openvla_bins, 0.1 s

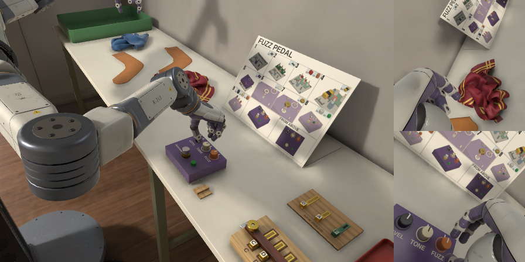R 28 18 831, 2 82 58, 88 -29 37, 22, tips 16 26 124, 24 62 124, 6 64 124, -10 42 56, -22 41 51. L -258 -467 1128, -1 81 59, -99 -9 11, 36, tips 15 -12 125, 14 -82 125, 6 -44 74, -10 -40 66, -22 -39 60. Base. Camera 627, 1 -80 -60

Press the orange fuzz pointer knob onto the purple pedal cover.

111 122 118 129 123 125 67 128 128 128 128 129 129 128 128 128 128 129 131 129 127 131 128 128 128 128 128 128 96 128 128 128 128 128 128 128 128 128 128 128 128 128 128 128 128 128 128
